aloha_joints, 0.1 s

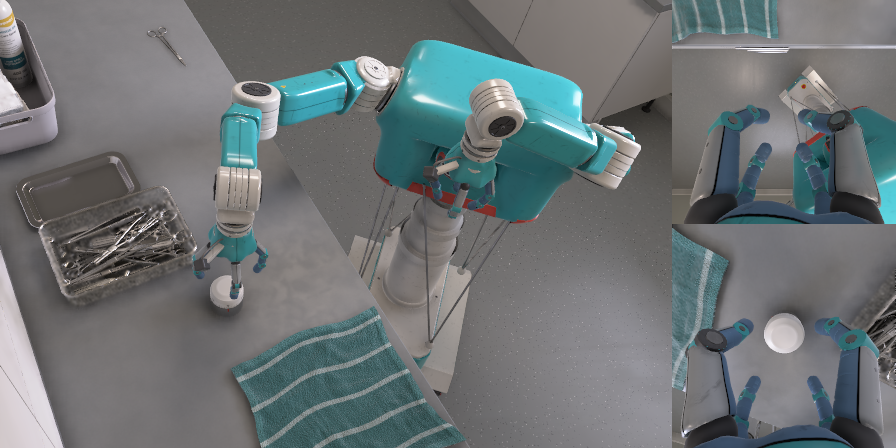R joints 96 60 -63 58 -90 104 -11, 597 -388 1012, 10 -2 -100, -86 -51 -7, 87, tips 0 -51 123, 51 0 124, 0 50 124, -50 0 123. L joints 134 18 -68 46 -62 115 -23, 417 -40 1174, 0 0 -100, 0 -100 0, 46, tips 0 30 123, 30 0 123, 0 -30 123, -30 0 123. Torso joints 320. Camera 1190 -159 2030, -60 -6 -80, -27 95 13
[2.332, 0.310, -1.187, 0.802, -1.091, 2.008, -0.410, 0.36, 0.000, 0.030, 0.123, 0.030, 0.000, 0.123, 0.000, -0.030, 0.123, -0.030, 0.000, 0.123, 1.681, 1.048, -1.106, 1.011, -1.575, 1.818, -0.195, 0.69, 0.000, -0.051, 0.123, 0.051, 0.000, 0.124, 0.000, 0.050, 0.124, -0.050, 0.000, 0.123, 0.320]

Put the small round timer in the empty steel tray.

[2.333, 0.309, -1.188, 0.800, -1.091, 2.008, -0.411, 0.37, 0.000, 0.029, 0.123, 0.030, 0.000, 0.123, 0.000, -0.030, 0.123, -0.030, 0.000, 0.123, 1.671, 1.052, -1.106, 1.023, -1.576, 1.808, -0.191, 0.70, 0.000, -0.051, 0.123, 0.051, 0.000, 0.124, 0.000, 0.051, 0.124, -0.050, 0.000, 0.123, 0.320]
